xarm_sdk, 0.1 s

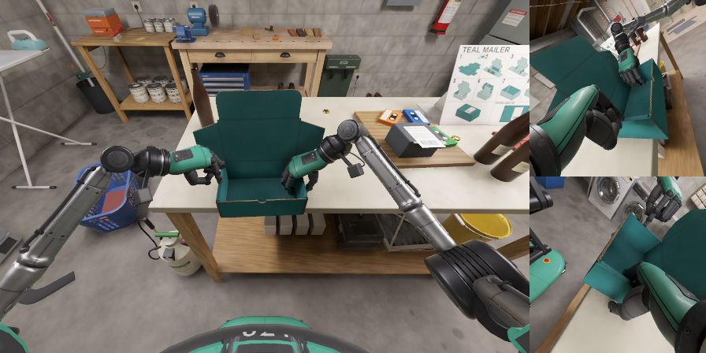R 465 -102 921, -1 0 -100, -3 100 0, 25, tips 15 27 124, 20 66 126, 3 67 125, -13 68 122, -27 69 109. L 444 125 992, 19 -34 -92, -44 81 -39, 0, tips 21 -44 80, 17 -47 124, 6 -43 74, -10 -40 66, -23 -38 59. Base. Head 0 45. Camera 101 0 1384, 67 0 -74, 0 -100 0
right.set_servo_cartesian([464.5, -101.6, 920.6, 179.9, -0.6, -178.0])
right.set_gripper_position(221)
right.move_thumb(14.6, 26.6, 124.5)
right.move_index(20.5, 66.5, 125.5)
right.move_middle(3.5, 66.6, 125.3)
right.move_ring(-12.8, 68.1, 121.9)
right.move_little(-27.2, 69.2, 108.7)
left.set_servo_cartesian([443.5, 124.6, 991.8, -157.3, 0.4, -151.5])
left.set_gripper_position(0)
left.move_thumb(21.2, -44.3, 80.1)
left.move_index(17.3, -47.3, 124.3)
left.move_middle(5.9, -43.5, 74.3)
left.move_ring(-10.0, -40.2, 66.1)
left.move_little(-22.5, -38.4, 59.5)
base.move(0.0, 0.0, 0.0)
head.move(0.1, 45.1)

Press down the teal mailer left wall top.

right.set_servo_cartesian([465.1, -101.5, 919.9, 180.0, -0.7, -178.0])
right.set_gripper_position(219)
right.move_thumb(14.6, 26.5, 124.5)
right.move_index(20.5, 66.7, 125.6)
right.move_middle(3.5, 66.8, 125.4)
right.move_ring(-12.9, 68.2, 121.9)
right.move_little(-27.3, 68.9, 108.7)
left.set_servo_cartesian([443.4, 124.8, 977.5, -157.9, 0.2, -151.5])
left.move_thumb(21.7, -44.1, 80.5)
left.move_index(17.6, -48.1, 124.3)
left.move_middle(6.0, -43.8, 74.8)
left.move_ring(-9.9, -40.2, 66.0)
left.move_little(-22.5, -38.4, 59.4)
